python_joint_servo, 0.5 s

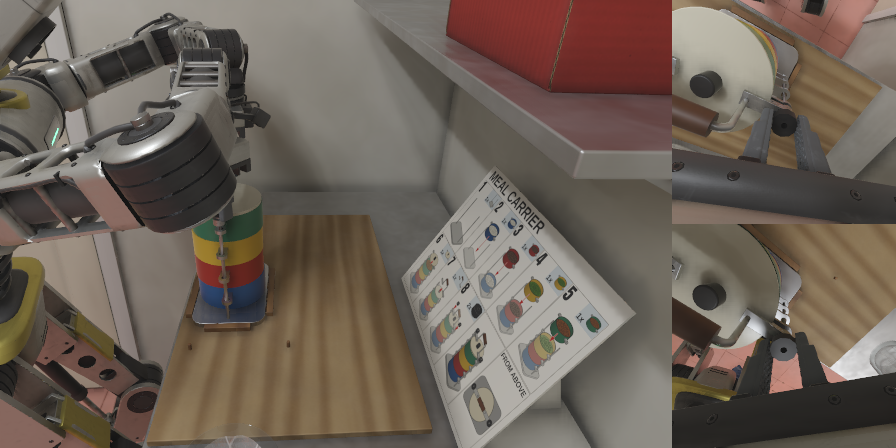R joints 113 41 -92 122 -68 92 48, 331 -120 244, 0 0 -100, 55 -83 0, 26. L joints 107 23 -88 104 107 -95 80, 378 38 246, 0 1 -100, 4 100 1, 24. Torso joints 387. Base. Camera 262 -792 599, 32 81 -50, 94 -35 4
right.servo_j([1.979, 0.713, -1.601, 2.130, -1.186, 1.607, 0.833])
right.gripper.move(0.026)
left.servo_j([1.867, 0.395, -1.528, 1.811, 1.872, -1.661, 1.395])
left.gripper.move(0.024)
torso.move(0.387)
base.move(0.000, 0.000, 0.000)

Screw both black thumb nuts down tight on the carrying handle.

right.servo_j([2.089, 0.704, -1.727, 2.129, -1.144, 1.526, 1.883])
right.gripper.move(0.000)
left.servo_j([1.782, 0.390, -1.434, 1.816, 1.811, -1.730, 0.328])
left.gripper.move(0.000)
torso.move(0.388)
